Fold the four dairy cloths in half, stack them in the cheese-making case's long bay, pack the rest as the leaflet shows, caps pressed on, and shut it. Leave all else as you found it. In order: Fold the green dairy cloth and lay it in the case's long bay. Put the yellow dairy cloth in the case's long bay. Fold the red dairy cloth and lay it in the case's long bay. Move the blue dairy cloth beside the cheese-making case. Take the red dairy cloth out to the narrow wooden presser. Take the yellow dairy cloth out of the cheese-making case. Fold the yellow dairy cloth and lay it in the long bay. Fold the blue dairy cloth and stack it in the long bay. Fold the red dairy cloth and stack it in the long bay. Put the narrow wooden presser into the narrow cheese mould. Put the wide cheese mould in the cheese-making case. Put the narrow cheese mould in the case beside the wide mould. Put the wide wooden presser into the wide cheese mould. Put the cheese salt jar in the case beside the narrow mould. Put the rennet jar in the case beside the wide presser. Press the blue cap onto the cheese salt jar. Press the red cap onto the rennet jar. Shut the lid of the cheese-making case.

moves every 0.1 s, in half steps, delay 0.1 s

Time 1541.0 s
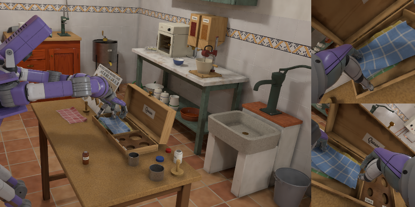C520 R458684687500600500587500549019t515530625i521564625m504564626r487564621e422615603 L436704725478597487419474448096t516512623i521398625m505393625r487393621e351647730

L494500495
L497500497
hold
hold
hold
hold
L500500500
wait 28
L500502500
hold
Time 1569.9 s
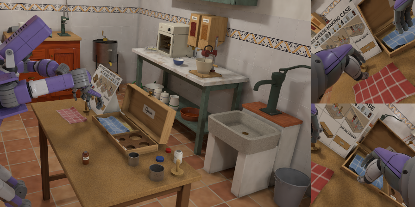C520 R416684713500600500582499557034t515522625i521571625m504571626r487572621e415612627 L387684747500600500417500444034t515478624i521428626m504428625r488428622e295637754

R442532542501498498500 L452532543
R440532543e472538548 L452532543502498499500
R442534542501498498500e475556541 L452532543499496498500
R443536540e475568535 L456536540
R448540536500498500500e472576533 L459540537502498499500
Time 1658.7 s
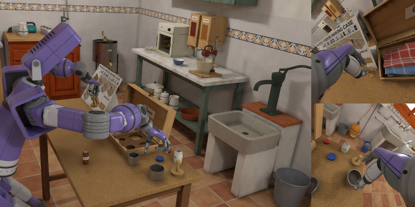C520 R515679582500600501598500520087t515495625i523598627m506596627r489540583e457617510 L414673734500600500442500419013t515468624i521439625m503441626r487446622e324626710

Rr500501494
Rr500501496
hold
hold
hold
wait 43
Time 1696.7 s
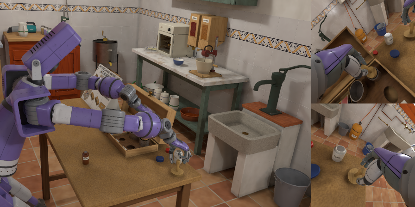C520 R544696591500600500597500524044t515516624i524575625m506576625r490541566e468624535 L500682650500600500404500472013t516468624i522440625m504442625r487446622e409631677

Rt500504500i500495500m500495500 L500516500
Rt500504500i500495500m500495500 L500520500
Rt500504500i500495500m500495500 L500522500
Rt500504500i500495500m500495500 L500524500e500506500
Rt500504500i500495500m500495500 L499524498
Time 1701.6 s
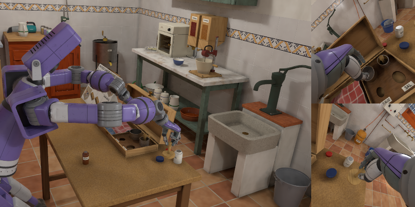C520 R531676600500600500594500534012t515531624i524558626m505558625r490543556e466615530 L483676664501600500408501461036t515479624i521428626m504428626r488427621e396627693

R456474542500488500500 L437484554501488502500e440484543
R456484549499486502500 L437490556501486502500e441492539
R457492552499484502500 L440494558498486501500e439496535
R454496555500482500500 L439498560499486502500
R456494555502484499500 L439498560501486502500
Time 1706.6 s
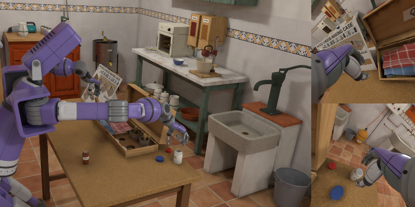C520 R543688619499600500595501530062t515508625i524585625m506586625r490540566e470622556 L415672734500600500441500419036t515479624i521428626m504428626r488427621e324626710

R518568499
R506562500
R500548500
R501532502
R501516502
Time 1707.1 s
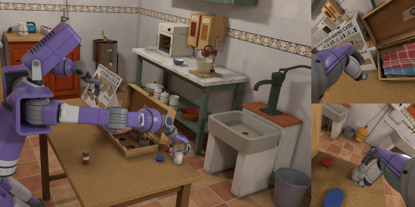C520 R546703619500600500596500529062t515508625i524585625m506586625r490540566e469633563 L415672734500600500441500419036t515479624i521428626m504428626r488427621e324626710

hold
hold
hold
Rt500505500i500495500m500495500
hold
Rt500505500i500495500m500495500
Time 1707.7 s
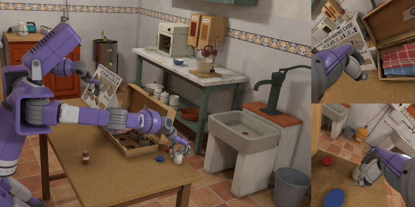C520 R546704619500600500596500529058t515510625i524583625m506583625r490540566e468635564 L415672734500600500441500419036t515479624i521428626m504428626r488427621e324626710

Rt500504500i500495500m500495500
Rt500504500i500495500m500495500
Rt500504500i500495500m500495500
Rt500504500i500495500m500495500
Rt500504500i500495500m500495500
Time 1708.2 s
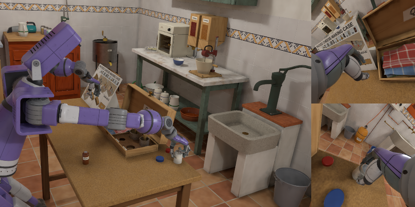C520 R546704619500600500596500529044t515517625i524575625m506576625r490540566e468635564 L415672734500600500441500419036t515479624i521428626m504428626r488427621e324626710

Rt500504500i500495500m500495500
Rt499500500i500498500m500499500
Rt500511498i499496499m500495498r500500499
Rt501522495i499491498m500491497r500500497
Rt503530491i498487496m499487495
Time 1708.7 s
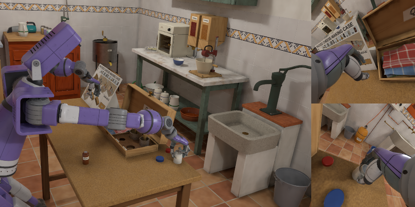C520 R546704619500600500596500529038t515519625i524572625m506572625r490540566e468635564 L415672734500600500441500419036t515479624i521428626m504428626r488427621e324626710

Ri499487497r500500497
Rt503529492i498485496m499485495r500500497
hold
Rt502528492m500485495r500500497
hold
Rr500501497
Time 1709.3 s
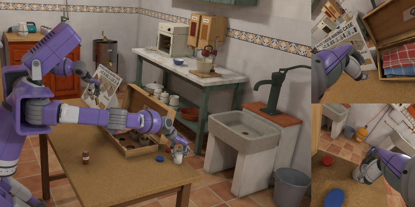C520 R546704619500600500596500529036t515520624i523571625m506572625r490540560e468635564 L415672734500600500441500419036t515479624i521428626m504428626r488427621e324626710

hold
hold
Rr500501498
hold
hold
Rr500501499
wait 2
R500486500
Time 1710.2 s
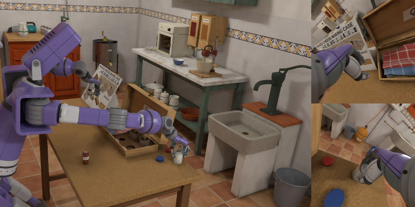C520 R546704619500600500596500529036t515520624i523571625m506572625r490543556e468635564 L415672734500600500441500419036t515479624i521428626m504428626r488427621e324626710

R498470499
R496452499
R491444498e506458477
R473450500500496500500e506452463
R451466498500492500500e506458450
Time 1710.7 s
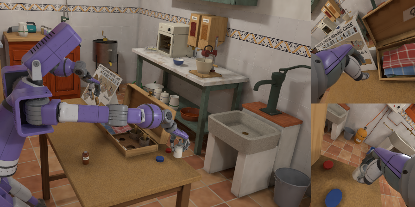C520 R545694619501600500596499530036t515520624i523571625m506572625r490543556e469629560 L415672734500600500441500419036t515479624i521428626m504428626r488427621e324626710

R437478498500488500500e502464443
R430484498501486502500
R427486499499484502500
R425486501499486502500
R427488501501486502500
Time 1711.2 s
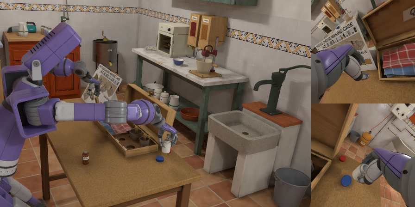C520 R528688618501600500591500541036t515520624i523571625m506572625r490543556e470619546 L415672734500600500441500419036t515479624i521428626m504428626r488427621e324626710

R426488503501486502500e494482464
R431492512500484500500e496486478
R434496524500484500500t501529491e498490492
R432502531499484502500e499492504
R436498536501484502500
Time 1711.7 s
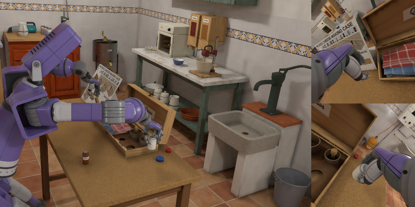C520 R509687622501600500585499552036t515520624i523571625m506572625r490543556e468616539 L415672734500600500441500419036t515479624i521428626m504428626r488427621e324626710

R434502538501484502500
R436504536498484501500
R436500538500484500500
R438502537501484502500e502494527
R444510537501484502500
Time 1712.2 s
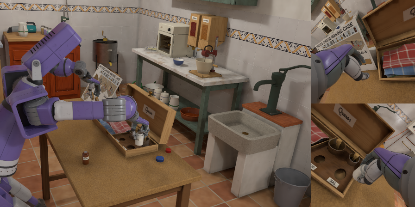C520 R492687632500600500576500564035t515521624i523570625m506572625r490543556e469615543 L415672734500600500441500419036t515479624i521428626m504428626r488427621e324626710

R451520538500486500500
R467532529500490500500
R483538520500494500500
R493534511500496500500
R497526503
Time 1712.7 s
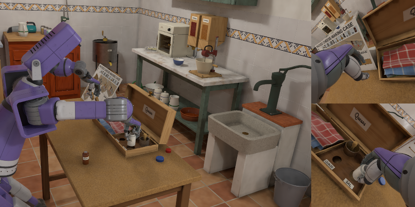C520 R482694639500600500570500572035t515521624i523570625m506572625r490543556e470618550 L415672734500600500441500419036t515479624i521428626m504428626r488427621e324626710

R500512500
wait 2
R500500500
hold
R500502500
R501502502
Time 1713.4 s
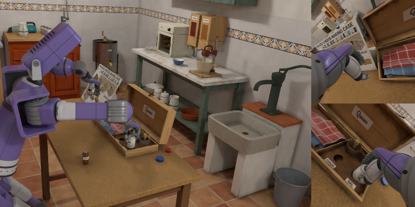C520 R482697640500600500569500572035t515521624i523570625m506572625r490543556e470621551 L415672734500600500441500419036t515479624i521428626m504428626r488427621e324626710

R499504502
R498506501
R500508500
R500510500
R500510500e500498506
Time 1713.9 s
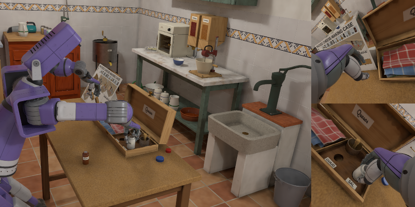C520 R482698640500600500569500572035t515521624i523570625m506572625r490543556e470622552 L415672734500600500441500419036t515479624i521428626m504428626r488427621e324626710

R500510500
R500510500
R499512498
R500508500
R500504500
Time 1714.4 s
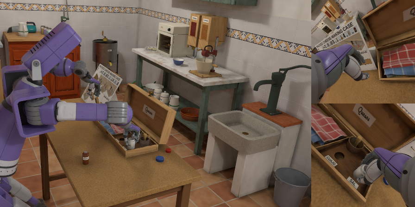C520 R482701640500600500569500572035t515521624i523570625m506572625r490543556e470623553 L415672734500600500441500419036t515479624i521428626m504428626r488427621e324626710

R500502500
R500502500
hold
hold
Rt501522495i499490498m500488497
Rt500507499i500497499m500496499
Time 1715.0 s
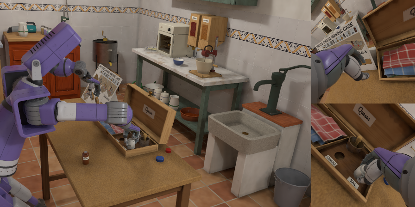C520 R482702640500600500569500572035t515521624i523570625m506572625r490543556e470623553 L415672734500600500441500419036t515479624i521428626m504428626r488427621e324626710

Rt500499500i500501500m500501500
Rt500499500
Rt500499500i500502500m500502500
Rt500499500i500503500m500502500
Rt500495500i500506500m500506500r500499502
Rt500493500i500507501m500507500r500499505
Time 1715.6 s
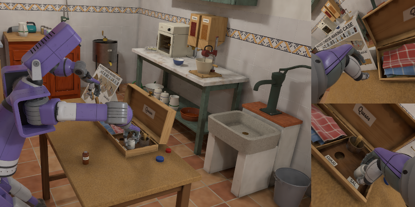C520 R482702640500600500569500572042t515518624i523573625m506575625r490543556e470623553 L415672734500600500441500419036t515479624i521428626m504428626r488427621e324626710

Rt500495500i500506500m500505500r500499505
Rt500499500r500499505
R500496500r500499505
R500484500r500499505
R500470500m501500500
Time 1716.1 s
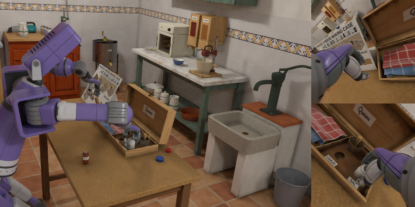C520 R482701640500600500569500572053t515513624i523580625m506581625r490541563e470623553 L415672734500600500441500419036t515479624i521428626m504428626r488427621e324626710

R499454498
R492444494
R478448482500504500500e496466474
R463462465500506500500e495470470
R451474456500508500500
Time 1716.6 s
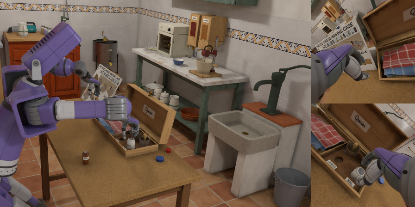C520 R479689637500600500571500571052t515513624i523580625m507581625r490541566e469617549 L415672734500600500441500419036t515479624i521428626m504428626r488427621e324625710

R448480451500508500500
R445480449498508501500
R443480450498508501500
R450484458499508502500e495490475
R460486464501506502500e492486481
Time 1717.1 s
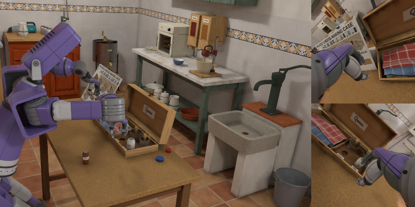C520 R465684624501600500576499565052t515513624i523580625m507581625r490541566e468614539 L415672734500600500441500419036t515479624i521428626m504428626r488427621e324625710

R471490473500504500500e495488485
R480494481498504501500e498494492
R489496491e499498498
hold
hold
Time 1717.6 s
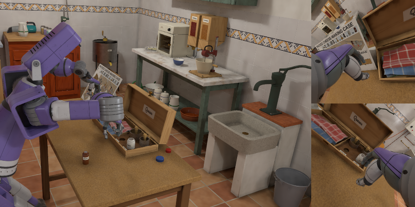C520 R459682619500600500578500563052t515513624i523580625m507581625r490541566e467612536 L415672734500600500441500419036t515479624i521428626m504428626r488427621e324626710

hold
B496500500
B484500500
B469500501
B455499501
B446499501
